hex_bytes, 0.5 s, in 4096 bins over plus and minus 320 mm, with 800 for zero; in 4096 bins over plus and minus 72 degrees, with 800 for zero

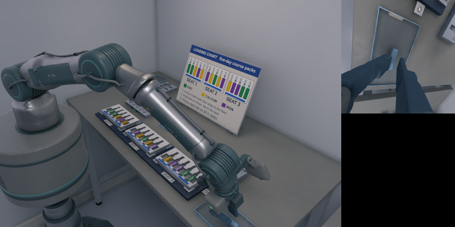R 176 675 545, 26 94 20, 74 -33 59, 17. Base. Camera 718, 0 52 86, 100 1 0

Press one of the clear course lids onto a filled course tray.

7FF7D58708038057FFE63800800800
